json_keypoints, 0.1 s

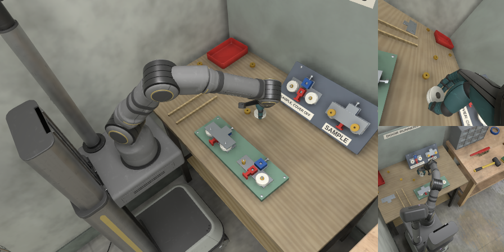R 475 -172 83, -8 -2 -100, 68 73 -7, 34, tips 13 16 104, 17 63 105, 3 62 105. Base. Camera -17 -661 891, 25 59 -77, 80 -57 -17
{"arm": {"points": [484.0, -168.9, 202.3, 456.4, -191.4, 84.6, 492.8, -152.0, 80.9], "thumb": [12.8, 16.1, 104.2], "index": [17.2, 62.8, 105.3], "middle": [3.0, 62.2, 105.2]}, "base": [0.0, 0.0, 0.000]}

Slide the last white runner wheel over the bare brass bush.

{"arm": {"points": [418.8, -214.9, 201.3, 386.4, -228.8, 85.0, 416.3, -204.5, 80.3], "thumb": [15.7, 45.0, 94.3], "index": [16.8, 42.0, 99.4], "middle": [3.6, 50.7, 101.5]}, "base": [0.1, 0.1, 0.000]}
